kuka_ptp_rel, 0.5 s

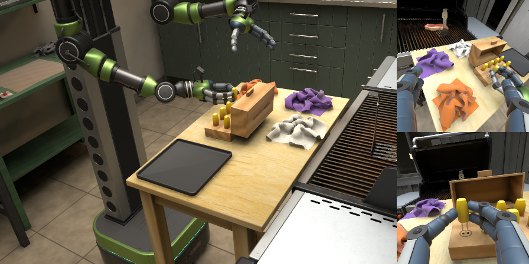R joints -23 -8 73 145 -31 -58, 557 -43 80, 100 0 0, 0 -100 -2, 15, tips 0 -16 145, 12 15 146, -12 16 146. L joints 16 -2 101 73 -100 32, 547 142 177, 67 -55 -50, -58 -81 12, 126, tips 0 75 145, 12 -74 147, -12 -74 147. Torso joints 842. Base. Camera 1203 -1117 687, -52 69 -51, 83 54 -11

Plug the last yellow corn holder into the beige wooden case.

R: PTP_REL {A1 0.07, A2 0.45, A3 -1.08, A4 0.45, A5 -0.55, A6 -0.57}
R: GRIP(0.0)
